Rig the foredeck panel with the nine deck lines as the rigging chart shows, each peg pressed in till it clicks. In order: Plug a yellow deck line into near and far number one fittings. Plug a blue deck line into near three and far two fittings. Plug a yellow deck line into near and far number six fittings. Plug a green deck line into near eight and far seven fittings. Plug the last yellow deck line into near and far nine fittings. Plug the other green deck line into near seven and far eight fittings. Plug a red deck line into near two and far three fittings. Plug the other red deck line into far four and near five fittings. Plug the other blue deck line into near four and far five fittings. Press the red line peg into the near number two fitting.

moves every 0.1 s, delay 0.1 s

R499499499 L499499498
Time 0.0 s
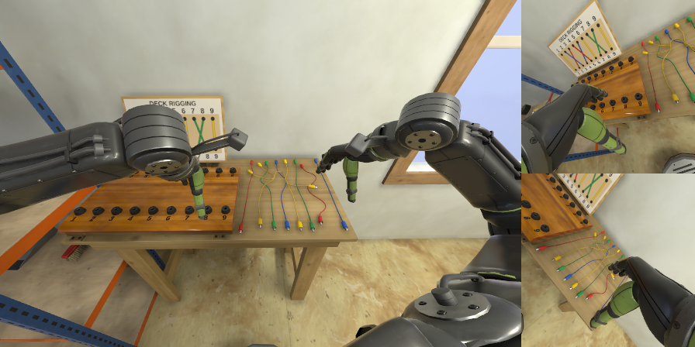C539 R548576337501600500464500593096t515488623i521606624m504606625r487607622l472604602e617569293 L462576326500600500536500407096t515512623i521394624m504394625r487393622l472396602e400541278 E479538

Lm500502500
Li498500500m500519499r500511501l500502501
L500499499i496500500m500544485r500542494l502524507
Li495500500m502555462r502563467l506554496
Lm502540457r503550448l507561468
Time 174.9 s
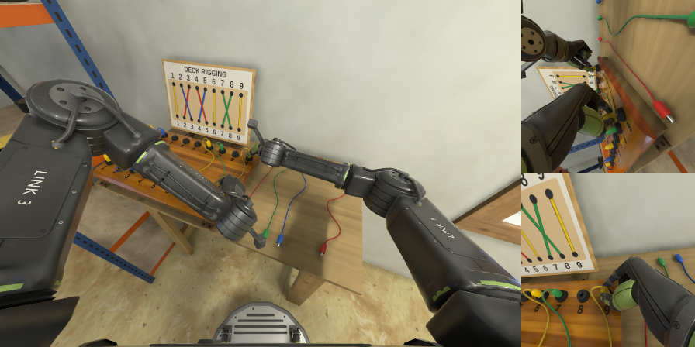C546 R492612390436567539557507582002t514534624i516557626m506545562r490543556l478542551e571580310 L468614335431563536453499412000t512463623i516440625m506455563r490457556l478458551e431536314 E500546

R500510500498500499500
hold
R500509499
R500507499 L495507497501500501500e500510502
R500504499 L495507496505500501500e500518504
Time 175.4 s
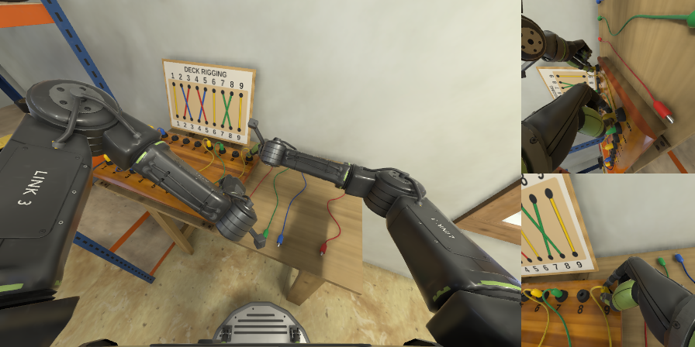C546 R492612390436567538557508582002t514534624i516557626m506545562r490543556l478542551e571580310 L468614335431563536453499412000t512463623i516440625m506455563r490457556l478458551e431537314 E500546

R500502499 L495507496506500501500e502518504
R500499499 L495507496504500501500
L495507496
L494508497
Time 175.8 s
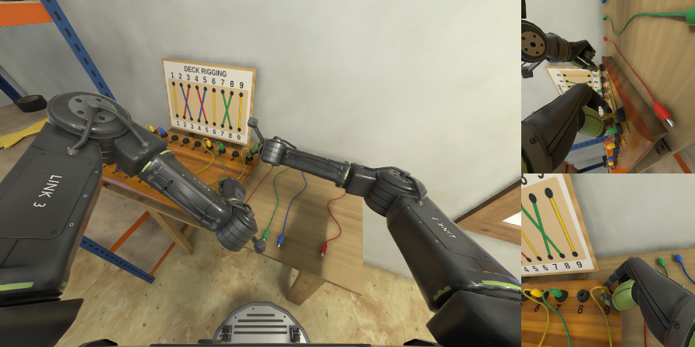C546 R492612390436568537557508582002t513534624i516557626m506545562r490543556l478542551e572580310 L468614335431559542452507412000t511462623i516440625m506455563r490457556l478458551e432541314 E500546

L494509497
L494509497
L493509497
L493509497
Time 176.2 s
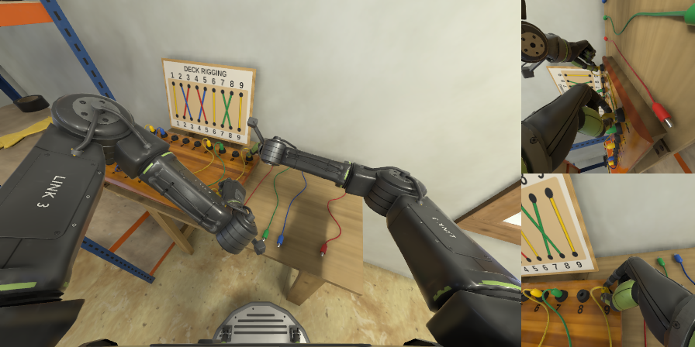C546 R492612390437568537557508582002t512534624i516557626m506545562r490543556l478542551e572580310 L468614334431559543452508412000t510461623i515440625m506455563r490457556l478458551e432542314 E500546

hold
L494509497498499501500
hold
hold
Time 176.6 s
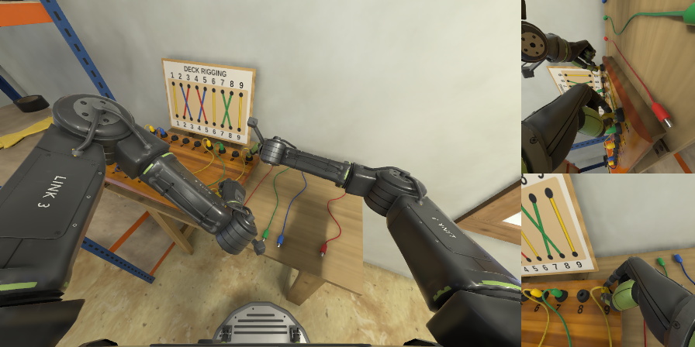C546 R492612390437568537557508582002t512534624i516557626m506545562r490543556l478542551e571580310 L468614334431558543452508412000t509461622i515439625m506455563r490457556l478458551e433542315 E500546

hold
hold
L497503496
L500498495t508475489i506529487
L500497496498499500500t502491497i502511497
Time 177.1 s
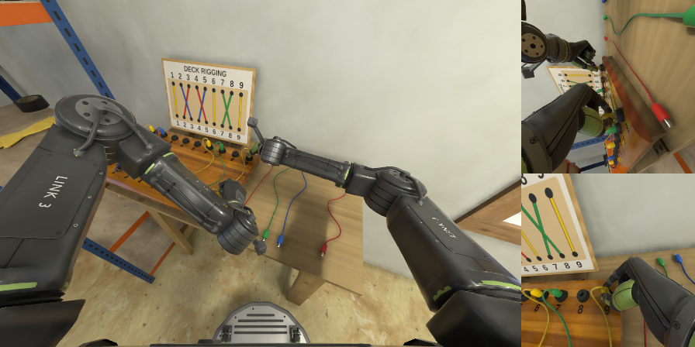C546 R492612389437568537557508582002t512534624i516557626m506545562r490543556l478542551e572580309 L469614334431558542453507412000t510461623i515439625m506455563r490457556l478458551e433542314 E500546

L499498497498497499500t498501500i500499500
L499497500495494497500t498502500i500497500
L499495502493491496500t498504499i499496499
L498492505493489495500t502509500i500496499m500501505r500501502l500502504
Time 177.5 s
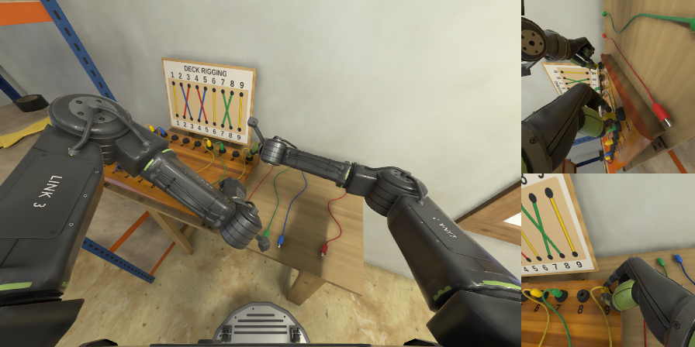C547 R492612389437568537557508582002t512534624i516557626m506545562r490543556l478542551e572579309 L469613333430563534458503409003t510464623i515436626m506455563r490457556l478458551e432542314 E500546

L498491505493489495500t504508501m500501504r500502506l500501503
L499494503496493497500t504505501i500500501m500501508r500501504l501502506
Lt503502501i500502500l501501503
Li500502500m500499504r500500502l500500503
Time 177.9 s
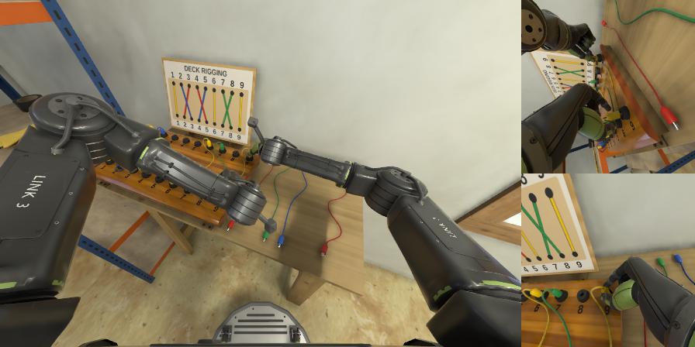C547 R493612389437568537557508582002t512534624i516557626m506545562r490543556l478542551e572579309 L468611335430568520470498405012t513471624i515432626m506457569r490459561l478460556e429541313 E500546

Lm500500502l500500502
L500499499m500500502r500500502
Lt501500500m500500502r500500502l500500502
Lr500500502
L499500501m500500501l501500501
Lt500496500i500505500m500500501r500501502
